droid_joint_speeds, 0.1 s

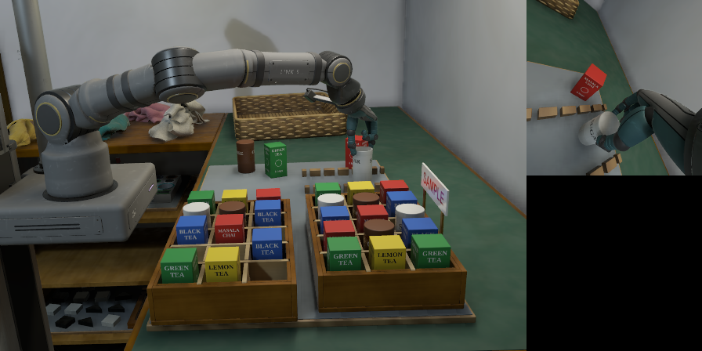R joints -155 -71 -109 59 -56 48 -13, 660 126 89, 0 0 -100, 78 63 0, 26, tips 13 13 105, 13 67 105, 5 37 62. Torso joints 495. Base. Camera 476 -1046 415, -3 95 -31, 100 2 -4

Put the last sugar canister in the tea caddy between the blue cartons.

[-0.01, 0.00, 0.00, -0.02, 0.00, 0.01, -0.01, 0.87, -0.001, 0.011, -0.005, 0.004, -0.031, -0.004, 0.000, 0.000, 0.000, 0.000, 0.000, 0.000, 0.00]
